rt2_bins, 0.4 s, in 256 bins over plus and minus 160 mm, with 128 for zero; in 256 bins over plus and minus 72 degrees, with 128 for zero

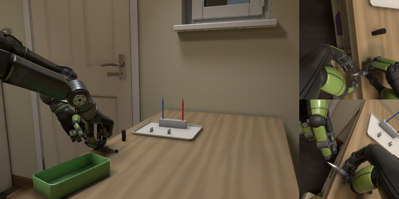R 523 111 14, -1 1 -100, 18 98 1, 6, tips 16 36 124, 24 57 124, 7 56 125, -10 43 56, -22 42 51. L 459 138 30, 67 -64 -39, -21 -66 72, 24, tips 15 -27 124, 24 -66 125, 6 -66 125, -10 -40 66, -21 -39 59. Base. Camera 929 -666 317, -27 95 -17, 96 27 -2

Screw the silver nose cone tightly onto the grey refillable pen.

0 128 128 128 128 128 128 255 128 128 128 128 128 128 128 128 128 128 128 128 128 128 128 128 130 132 121 140 121 192 128 128 128 128 128 128 128 128 128 128 128 128 128 128 128 128 128 128
